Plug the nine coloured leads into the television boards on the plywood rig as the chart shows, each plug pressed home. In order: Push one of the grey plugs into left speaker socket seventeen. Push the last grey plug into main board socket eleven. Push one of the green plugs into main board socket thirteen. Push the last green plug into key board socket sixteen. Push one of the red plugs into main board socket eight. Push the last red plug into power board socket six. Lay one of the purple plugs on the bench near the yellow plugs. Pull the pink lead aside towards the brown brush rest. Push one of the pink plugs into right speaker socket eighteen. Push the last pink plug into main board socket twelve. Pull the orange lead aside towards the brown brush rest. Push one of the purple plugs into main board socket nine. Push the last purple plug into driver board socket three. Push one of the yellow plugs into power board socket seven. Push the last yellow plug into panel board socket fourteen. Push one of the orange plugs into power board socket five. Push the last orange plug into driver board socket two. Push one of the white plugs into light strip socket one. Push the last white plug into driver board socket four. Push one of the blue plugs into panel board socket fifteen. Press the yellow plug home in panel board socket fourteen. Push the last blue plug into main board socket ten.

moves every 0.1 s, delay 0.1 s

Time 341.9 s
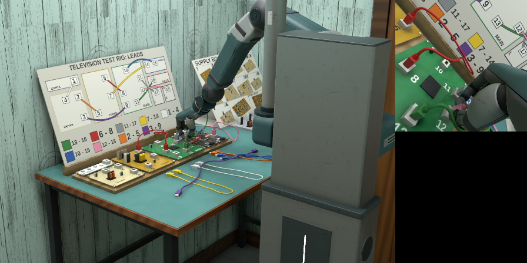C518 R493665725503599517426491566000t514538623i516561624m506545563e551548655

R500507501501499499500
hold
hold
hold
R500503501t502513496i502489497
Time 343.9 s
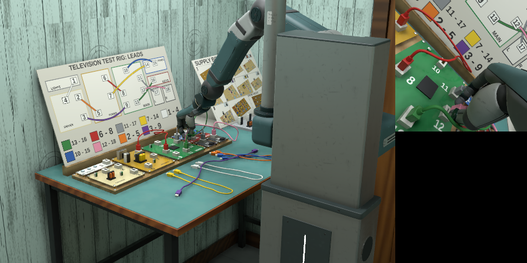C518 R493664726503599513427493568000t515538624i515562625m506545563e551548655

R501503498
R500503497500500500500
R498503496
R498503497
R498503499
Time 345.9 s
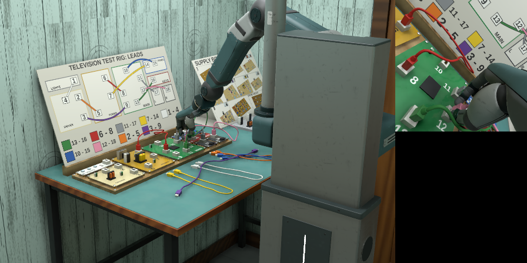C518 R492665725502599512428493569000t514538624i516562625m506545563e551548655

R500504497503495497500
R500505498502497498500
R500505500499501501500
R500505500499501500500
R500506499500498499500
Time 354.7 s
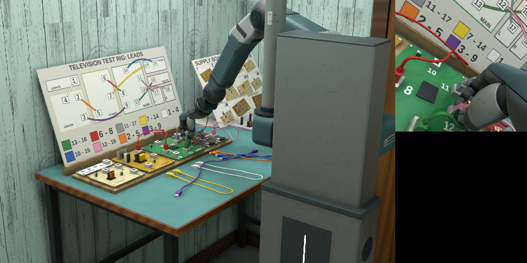C518 R493666725492600504443492582000t512538624i516561625m506545562e551549656

hold
R500506500
R500504500
R500503500
hold
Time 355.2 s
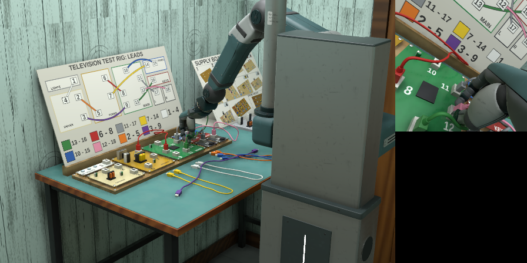C518 R492666725492600503443493582000t512538624i516561625m506545562e551549656

hold
Rt505516494i502485495m500500501
Rt504507497i501492498m500498504
Rt504496500i500499500m500500506
Rt504492501i500502501m500499507
Rt504492501m500500507
Rt502493500
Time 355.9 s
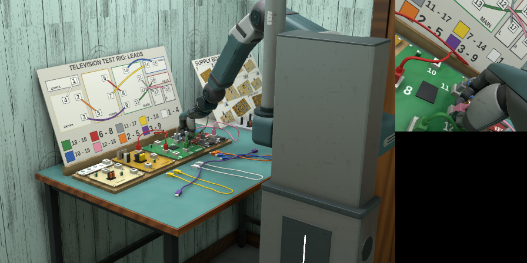C518 R492667725492600503443493582006t515532625i515563626m506543569e551549656

Rt501495500m500500505
Rm500501506
R498498498499500500500m499501507
R495490495499499500500m499501507
R493481493t501500500
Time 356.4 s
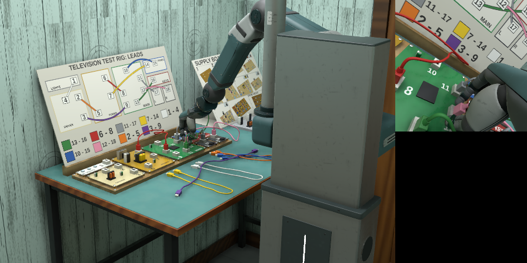C518 R492665724492600503443493582011t516528624i516564626m506543576e551548656

R493472493499498499500
R494466492498498498500t500501500m500500498
R493459491496498496500t500502500m500500497
R494467492495499496500t499502500m500500497
R497482496m500500498
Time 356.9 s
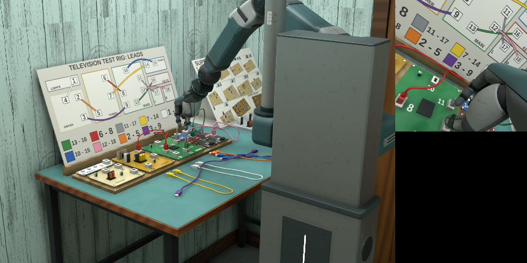C518 R488648720497600497440500580009t516530624i516563626m506544576e553537650

Rm500499498
hold
hold
R525492501496503496500
R551484503492505492500
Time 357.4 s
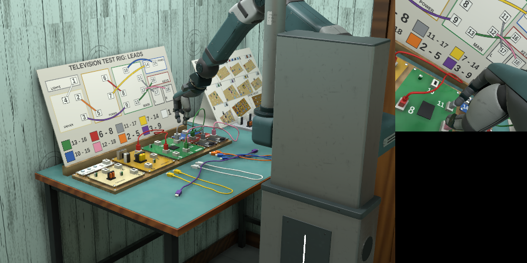C518 R491646720499600495441503581008t515530624i516563626m506543575e554534650

R565479504490507490500
R566480504489508490500
R565481505488508490500
R566481505487509491500
R567480505487509492500
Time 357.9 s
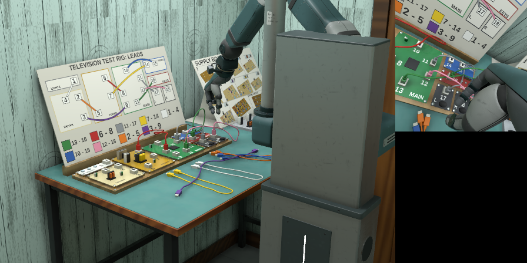C518 R524636720512596475455527585008t515530624i516563626m506543575e569523650

R568480505486510492500
R568481505486510493500
R564482505487509494500
R542489503491506496500
R518495502
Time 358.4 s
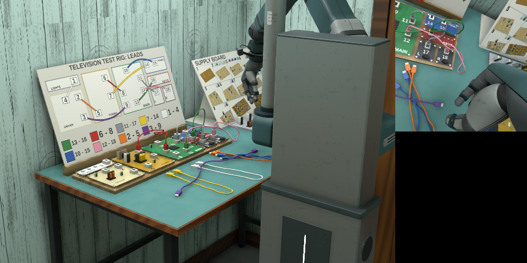C518 R554627721515587454472549583008t515530624i516563626m506543575e581519651

hold
hold
R501500500
hold
R500508496503507502500t500502499i500496499
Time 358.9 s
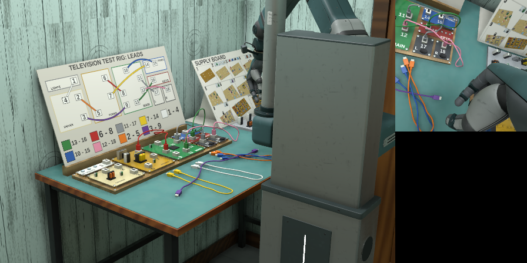C518 R555627721516587453473550582008t515530624i516563626m506543575e582519652

R500522489509520507500t500508498i501491497m500500498
R500533483514529512500t500503499i500496499m500500499
R500536480516531515500t501508498i501493498m500500498
R499538480517529518500t501513496i502489496m500500497
R500538480518526520500t501515495i502486494
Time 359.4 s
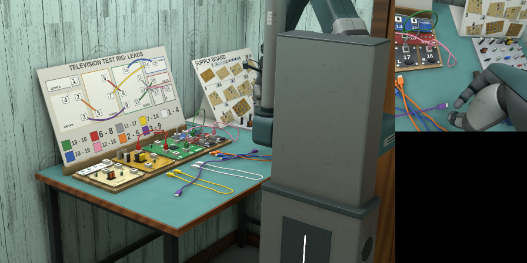C518 R553644713476595479509524597000t516540622i517552622m506543572e583516648

R500539480519523521500t499493502i499507502m500500502
R500539479520520523500t499492503i498509503m500500502
R499539481518516521500m500500502
R499539485515511517500m500500501
R499537490510506512500
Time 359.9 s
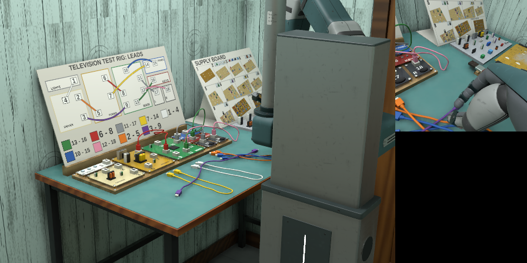C518 R551662706446583515531503595003t515533624i516560625m506543573e577531660

R500533495505503506500
R500526498502501503500
R500521499i500501500
R500514499
hold
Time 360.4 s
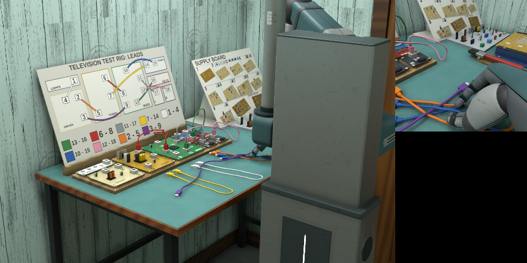C518 R551674705442579521534501594004t515533624i516560625m506543574e574546668

R501502500
hold
hold
Rt499505500i500497501
hold
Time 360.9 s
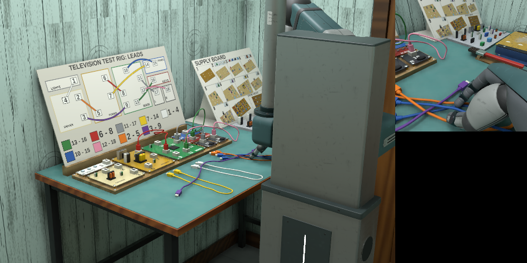C518 R551674705442578521534500594002t516534625i516560626m506543574e574546668

Ri500495500
R500502501t499506499i501493499
Rt499506499i501492499
hold
Rt499505500i501494499
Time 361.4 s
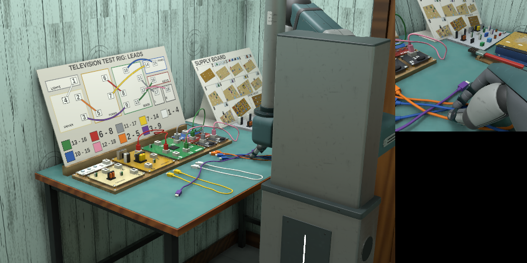C518 R551674705442578521534500594000t516538625i516554626m506543574e574546668

Rt499506500i500499500
Rt500505498i501494498
R501498499t500509497i502489497m500500498
R503493498500500500500t500513495i502484494m500500497
R505487497m500500497
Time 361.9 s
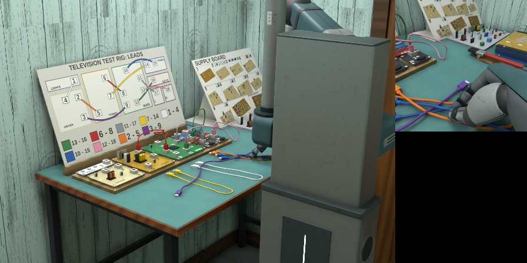C518 R551673705442579521534501594000t516539625i517554626m506543572e574545667

R507483495500501500500m500500497
R508480493m500500497
R508478492500501499500i503485495m500500497
R507475492499499498500m500500497
R507473491499498496500m500500497
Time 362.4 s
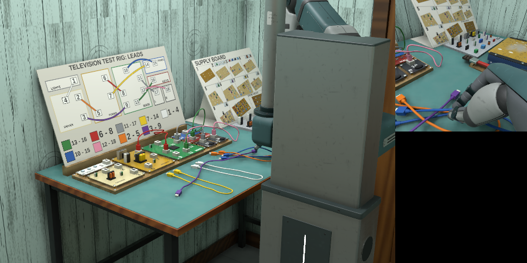C518 R555662701443579521535500594000t516539625i517553626m506544568e578534662

R506471492498496494500m500500497
R504472493498495493500m500500497
R502480495498496495500m500500497
Rm500501498
hold
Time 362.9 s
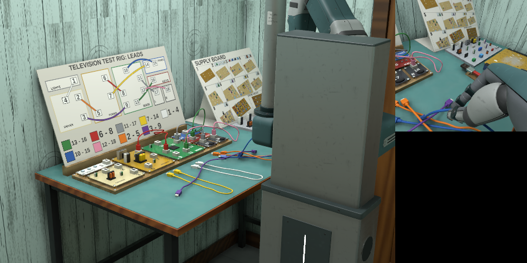C518 R557652698449585516530500595000t517538625i518553626m506544564e581521653

Rm500501499
hold
hold
hold
R502501507501502502500
R503502513501505504500
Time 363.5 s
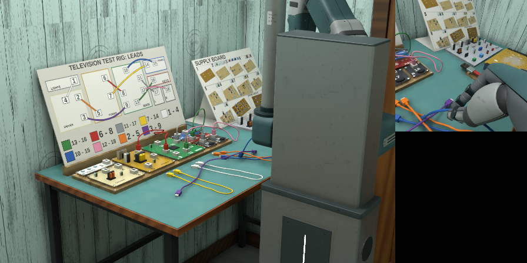C518 R557652698449585516530500595000t517538625i518553626m506545563e581522654

R504501517502506505500
R505500516502506506500
R506498515502506506500
R506496515503506506500
R506494515503506506500
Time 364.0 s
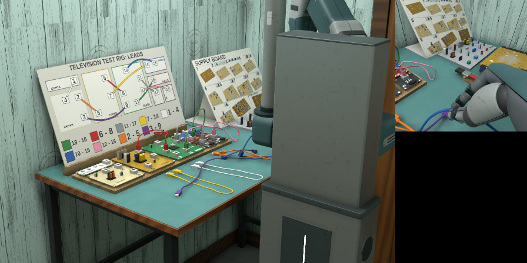C518 R559651707443579524540500592000t517538625i518553626m506545563e583525657

R506494514503506505500
R505495509502504503500
hold
hold
hold
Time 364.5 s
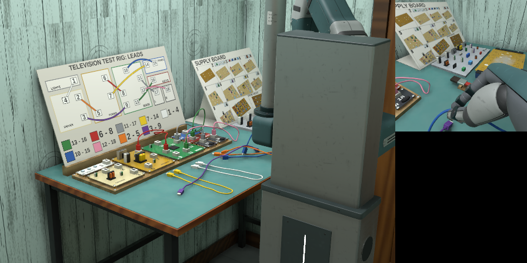C518 R561649711441574531546500589000t517538625i518553626m506545563e584525657

R500500500
hold
hold
hold
R500500500500500500500
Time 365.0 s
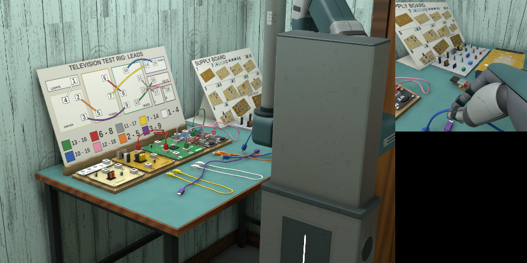C518 R561649711441574531546500589000t517538625i518553626m506545563e584525657

hold
hold
hold
hold
hold
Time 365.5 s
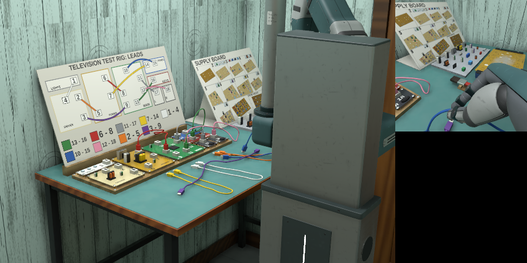C518 R561649711441574531546500589000t517538625i518553626m506545563e584525658

hold
hold
R502499511500502501500
R504498523501504502500
R506498529501505503500
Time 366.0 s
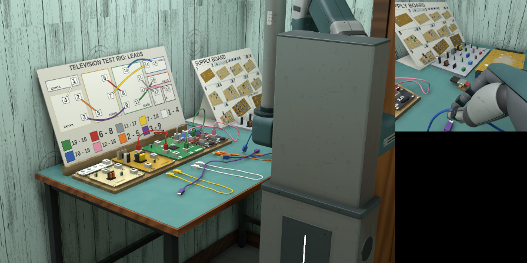C518 R562649714441574532547500588000t517538625i518553626m506545563e585526658

R506501527501504503500
R506507522501503502500
R506513516501502501500
R507518510501502500500
R508522504500502500500
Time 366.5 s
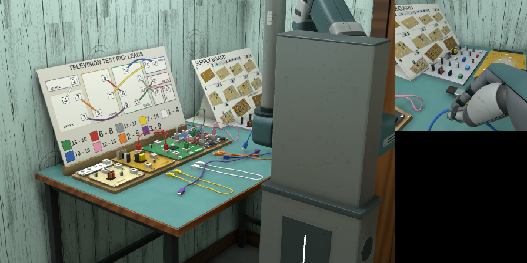C518 R564652726440571537552500585000t517538625i518553626m506545563e587532663

R510525499
R511525497500502499500
R511524495
R511523494499501498500
R511522494
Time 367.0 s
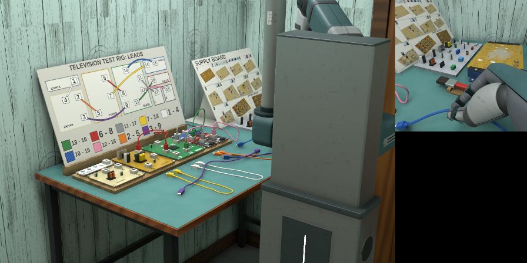C518 R570666725442572538555500584000t517538625i518553626m506545563e588543670

R511520494499501498500
R509518495499501498500
R507515495
R504510497
hold
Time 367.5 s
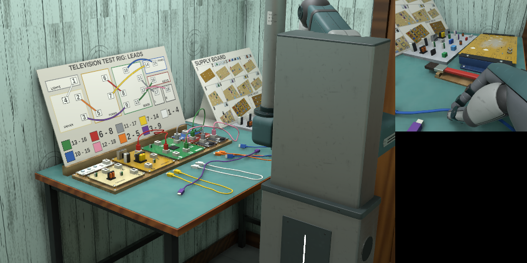C518 R573674722444574537556500583000t517538625i518553626m506545563e590550673

hold
hold
Rt499511496i500490496m500500501
Rt499501498i499500499m500499506
Rt498492499i498511500m500499509
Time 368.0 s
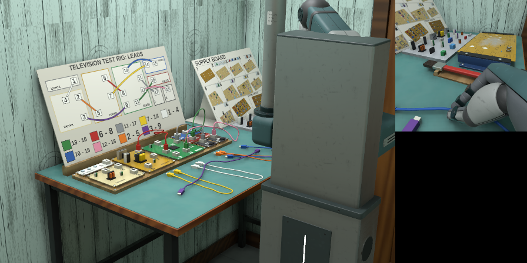C518 R573675722444574538556500583000t516537625i517552626m506544564e590550673

R501501499t499490499i498516501m500501508
Rt498490499i497519499m500500506
Rt498491500i498513498
Rt499494500i499509498m500499502
Rt499495500
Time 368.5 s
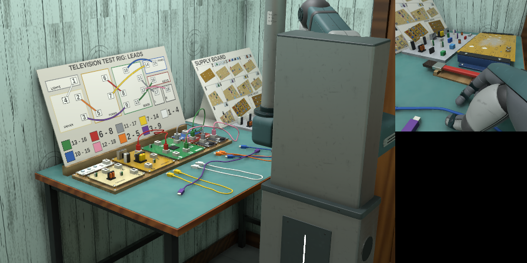C518 R574675722444574538556500583013t516528624i515569625m506544573e590550673

Rt499503500i501500500
Rt500516497i502486498m500500498
R500491500498499498500t502528491i504475493m500500497
R499479501496497495500t503530488i504472490m500500497
R497468502493494492500t502518492i502482493m500500497
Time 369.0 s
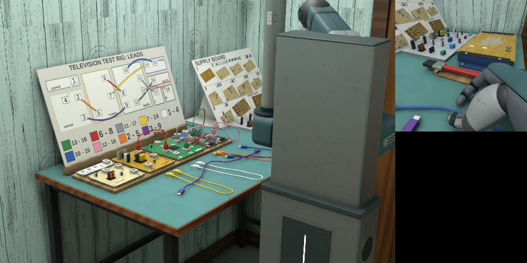C518 R574673722445576535555501584000t516544620i518555621m506544572e590545671

R495464502490491489500t498483505i497511505m500500502
R492462503485487485500t499482505i498512505
R489460503481482482500m500499503
R487459503480478481500m500500502
R486459503480474481500
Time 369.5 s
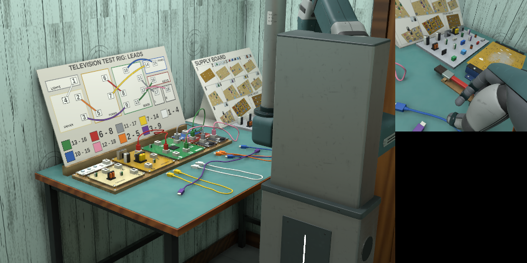C518 R571655722461592504536511593010t515529624i515565625m506543573e590522656

R486460504481471482500
R485460503483468483500
R485460502485466485500
R484461502486465486500
R488473501490474491500
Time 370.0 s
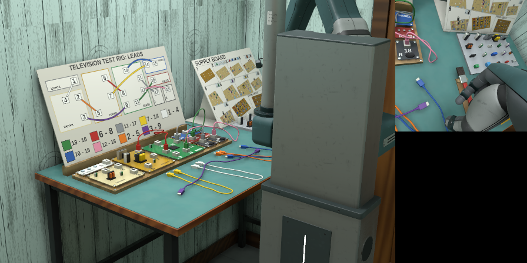C518 R565632722503593462486538591012t515527624i515566626m506543574e587516650

R494488501495487496500
hold
hold
hold
B496500500
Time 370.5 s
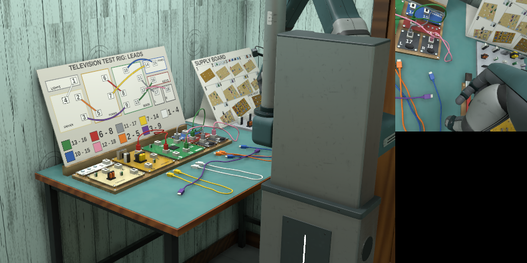C518 R564629722511591459477542588012t515527624i515566626m506543574e586517650

B488500500
B477500500
R499499498 B466500501
B456500502
B447500502
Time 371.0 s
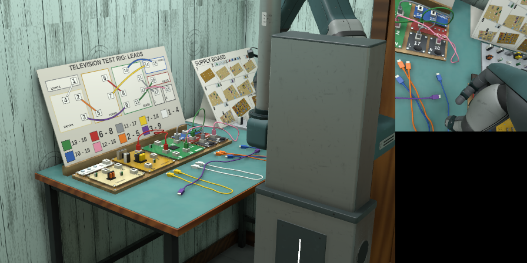C518 R557629714511590459477543588012t515527624i515566626m506543574e577517640

B439500501
B434500501
B431500502
B429500502
B429500502
